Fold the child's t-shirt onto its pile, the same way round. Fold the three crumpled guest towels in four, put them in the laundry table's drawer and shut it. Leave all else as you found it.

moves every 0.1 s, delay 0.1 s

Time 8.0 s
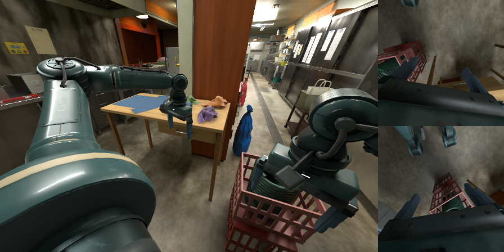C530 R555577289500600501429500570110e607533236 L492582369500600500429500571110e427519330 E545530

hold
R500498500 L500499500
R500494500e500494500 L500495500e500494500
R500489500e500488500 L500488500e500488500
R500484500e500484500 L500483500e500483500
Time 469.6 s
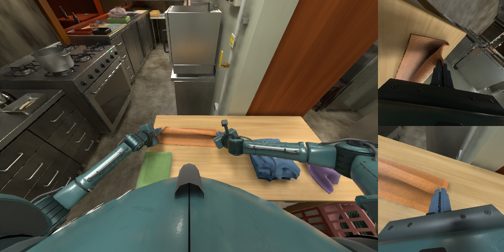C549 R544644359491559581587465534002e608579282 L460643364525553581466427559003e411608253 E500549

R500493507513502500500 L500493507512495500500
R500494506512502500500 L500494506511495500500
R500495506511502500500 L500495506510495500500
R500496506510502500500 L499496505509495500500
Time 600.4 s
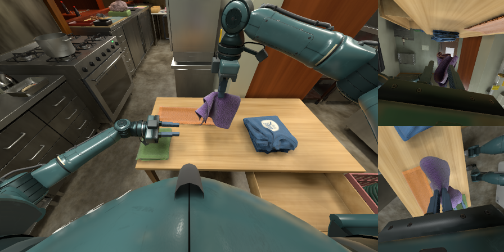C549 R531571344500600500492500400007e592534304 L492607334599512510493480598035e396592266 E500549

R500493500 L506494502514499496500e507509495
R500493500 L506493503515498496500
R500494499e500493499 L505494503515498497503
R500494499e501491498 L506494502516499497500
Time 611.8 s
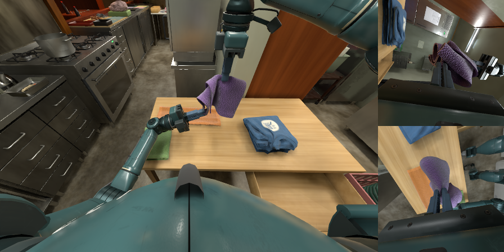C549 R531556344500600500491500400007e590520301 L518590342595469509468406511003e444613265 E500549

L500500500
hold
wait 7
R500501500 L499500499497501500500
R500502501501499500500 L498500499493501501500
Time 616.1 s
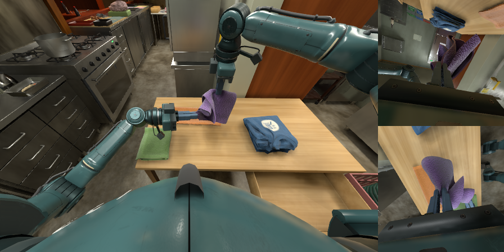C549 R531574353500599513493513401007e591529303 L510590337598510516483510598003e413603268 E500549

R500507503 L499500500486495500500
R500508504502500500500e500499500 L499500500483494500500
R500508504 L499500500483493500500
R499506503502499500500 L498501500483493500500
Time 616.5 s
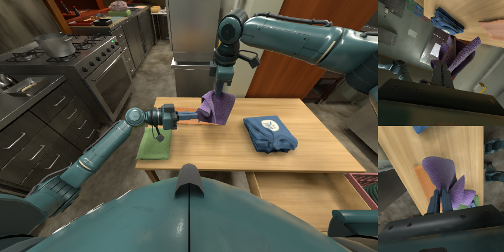C549 R530578355500599515493515401007e591529303 L509590337596514523474532591003e410601268 E500549

R500507503 L499501499483494500500
R500507503502500500500 L499501500483494500500
R499507503 L499502500483494500500
R500507503502499500500 L499502500484494499500
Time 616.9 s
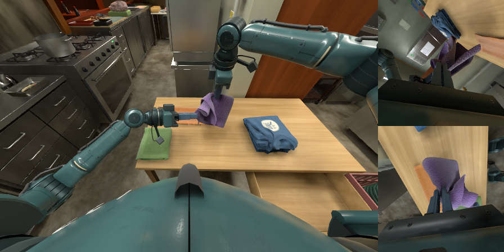C549 R530581356500599517493517402007e591531303 L509591337594520527466554577003e407599269 E500549

R500507503 L499502500484494499500
R500507503501500500500 L499502500484494500500
R499507503502500500500 L499502500484494500500
R500507503 L500502501484494500500
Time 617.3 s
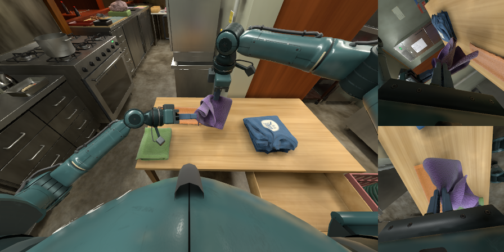C549 R530584357500598519494519402007e591532304 L508592337592526530460570559003e406598270 E500549

R500506503 L500502501485495500500
R500506503502500500500 L500502500485495500500
R499506502 L499502500485494500500
R500506502 L499501501486494499500
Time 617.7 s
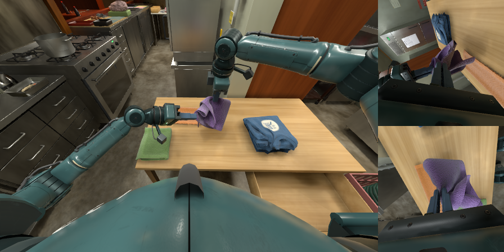C549 R530587358500598520494520402007e591534304 L508593337589534531456582538003e407597271 E500549

R500506503501499500500 L500501501487495499500
R500506503502499500500 L500502501487495500500
R500505502502500500500 L499502500487496500500e500496505
R500505502 L499502500488496500500
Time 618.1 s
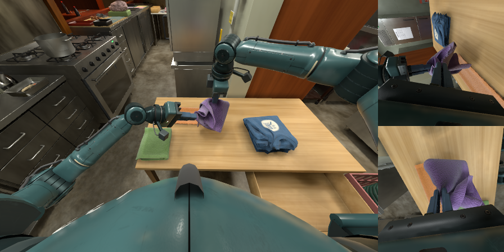C549 R530590359500598522495522403007e591535304 L508593337587539530455588518003e407596273 E500549

R500505502501500500500 L500503501489496500500
R499505502 L500502501489496500500
R500504502502500500500 L500501501489496500500
R500504502 L500501501490496500500
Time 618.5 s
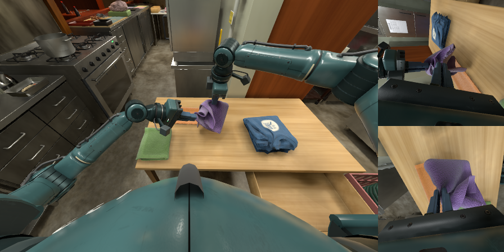C549 R530592360500597523494523403007e591536304 L508594338585544529455589500003e408596275 E500549

R500504502 L500502500491496500500
R500504501 L500502500492497500500
R500503501501499500500 L500501501493497500500
hold
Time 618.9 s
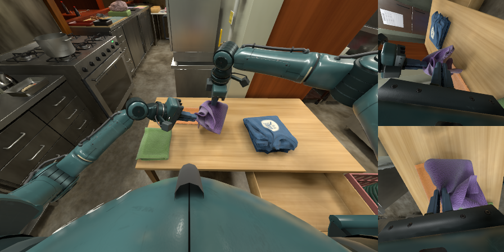C549 R530594361500597524495524403007e591537304 L508595338584547527455588487003e410596276 E500549

L500500500498499500500
L499500500499500500500
L500500500
hold
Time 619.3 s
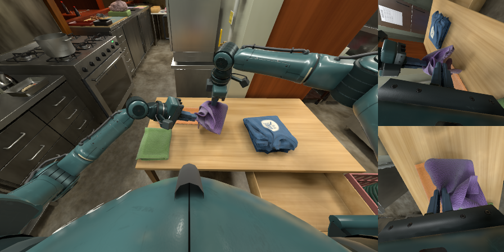C549 R530594361500597524495524403007e591537304 L508595338584547527455588485003e410596276 E500549

hold
hold
hold
hold
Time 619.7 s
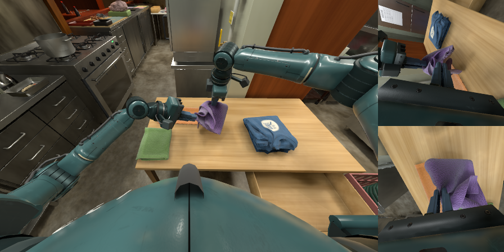C549 R530594361500597524495524403007e591537304 L508595338584547527455588485003e410596276 E500549

hold
hold
R500502496501500500500 L499502496
R499505492502500500500 L499504492
R499506489 L499506490
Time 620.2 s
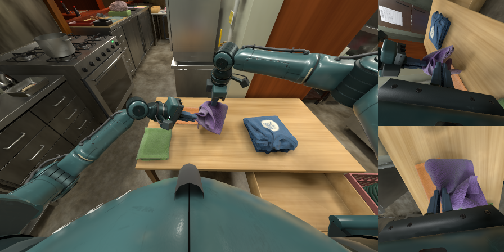C549 R530594360500597525495525403007e592538304 L508595337584547527455588485003e409596275 E500549

R500507488502500499500 L499506488
R500508488503500499500 L499507487500500499500
R500509487503499500500 L499508487
R500510486502499500500e508502496 L499509487
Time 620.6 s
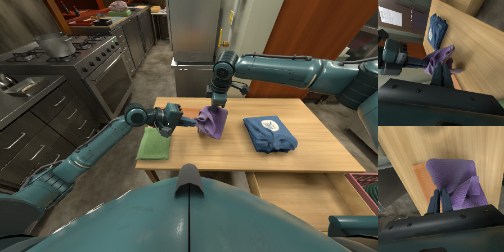C549 R530598355500596528495528404007e595539302 L507598331584547527456588486003e407598270 E500549

R500511485502499500500e506501497 L500510486
R500511485502500500500 L500511485
R500512484 L500512484
R500513484501500500500 L500513485
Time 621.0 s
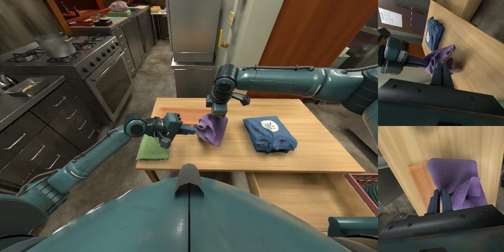C549 R530604348500595531496531405007e598541301 L507604325584547527456588486003e405600264 E500549

R500514485 L500513485
R500515485 L500513485
R500515484 L499513485
R500515484 L499514485
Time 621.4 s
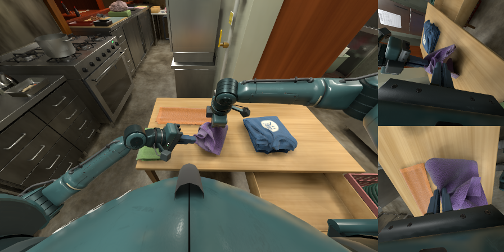C549 R530610341500595531496531405007e600545300 L507610318584547527456588486003e403602258 E500549

R500515485 L500515485
R500516486 L500515486
R500516486 L500514487
R500516487e500504500 L500515487
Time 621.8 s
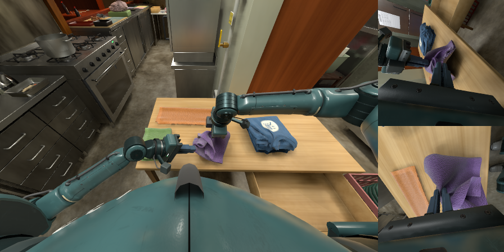C549 R530617334500595531496531405007e601549299 L507616312584547527455588486003e402603252 E500549

R500515488e499506500 L500515487
R500515488e498507500 L500514488
R500515489e498507500 L500513489
R500514490e499510499 L500514490
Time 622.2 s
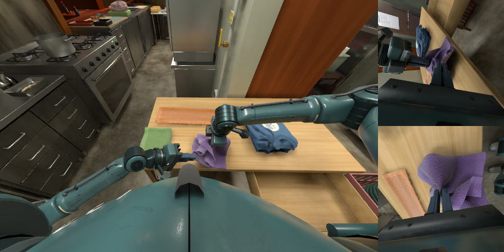C549 R530623329500595531496531405007e600550299 L507622306584547527455588486003e401604247 E500549

R500513490e499509499 L500513491
R500512491e499508499 L500512491
R500512492 L500510492
R500511494 L500510493
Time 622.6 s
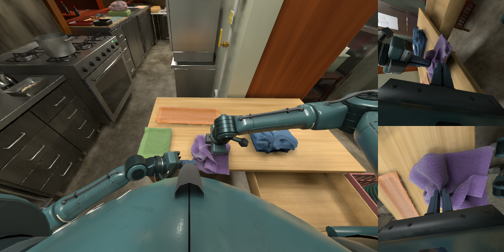C549 R530629325500595531496531405007e600554298 L507627302584547527455588486003e400604243 E500549

R500509495 L500508495
R500505497 L499505497
hold
L500500500
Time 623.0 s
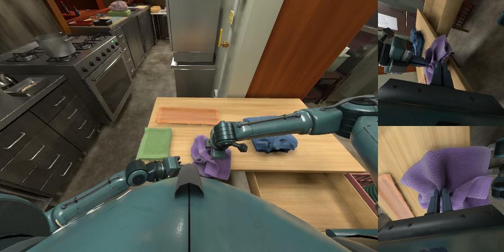C549 R530632323500595531496531405007e600556298 L507630300584547527455588486003e400604242 E500549

hold
R500500500500500500503
hold
R500500500500500500510
hold
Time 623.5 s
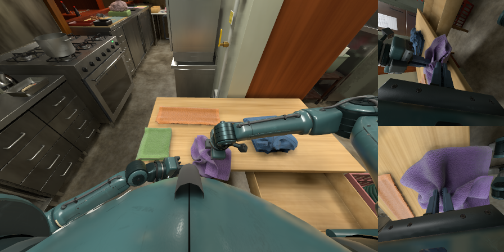C549 R530632323500595531496531405015e600556298 L507630300584547527455588486003e400604242 E500549

R500500500500500500511
hold
hold
hold
